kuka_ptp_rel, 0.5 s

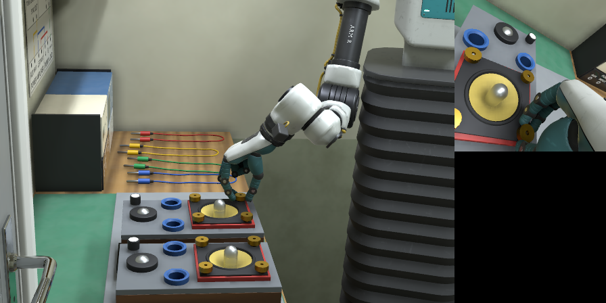R joints 15 5 87 -33 -99 82, 440 -367 131, 1 0 -100, 1 -100 0, 16, tips 15 30 125, 24 61 125, 7 60 124, -10 43 56, -22 41 51. Torso joints 452. Base. Camera 1743 -95 697, -92 -21 -34, -24 97 4

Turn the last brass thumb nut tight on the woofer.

PTP_REL {A1 -13.53, A2 11.53, A3 17.76, A4 26.60, A5 21.47, A6 -42.00}
GRIP(25.2)
SET_thumb({thumb_x -0.1, thumb_y -4.9, thumb_z 0.0})
SET_index({index_x 0.0, index_y 5.1, index_z 0.2})
SET_middle({middle_x 0.0, middle_y 5.4, middle_z 0.2})
